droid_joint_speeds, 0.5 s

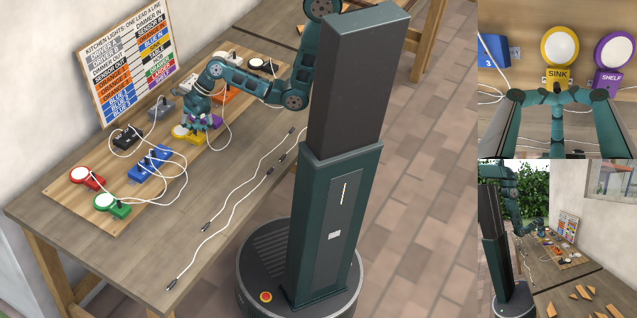R joints -55 2 109 26 -78 140, 252 323 71, 2 3 -100, 11 -99 -3, 0, tips 0 -4 135, 7 4 136, -7 4 136. Torso joints 792. Base. Camera -1083 772 1346, 64 -29 -71, -41 -91 1

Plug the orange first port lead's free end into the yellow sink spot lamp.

[0.00, 0.00, 0.01, 0.00, 0.00, 0.00, 0.80, 0.000, 0.000, 0.000, 0.000, 0.000, 0.000, 0.000, 0.000, 0.000, 0.001, 0.000, 0.000, 0.000]
